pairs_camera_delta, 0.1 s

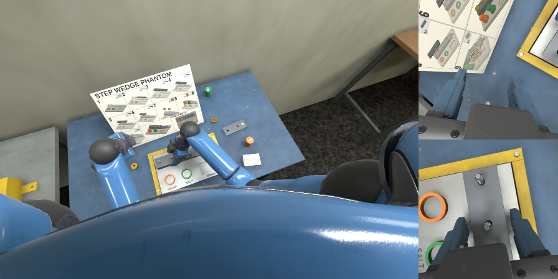R -171 82 806, -45 51 74, -34 -86 39, 61. L -320 21 701, -15 -5 99, 50 86 12, 61. Base. Head -7 66. Camera 821, 0 -41 -91

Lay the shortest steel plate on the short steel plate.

R: position x=+1 y=-2 z=-3 | L: position x=+5 y=+0 z=+2 rotation rx=+0.0 ry=+0.3 rz=+0.1 grip=+7 | base forward=+0 left=+0 turn_left=+0.0 | head pan=-0.1 tilt=+0.0
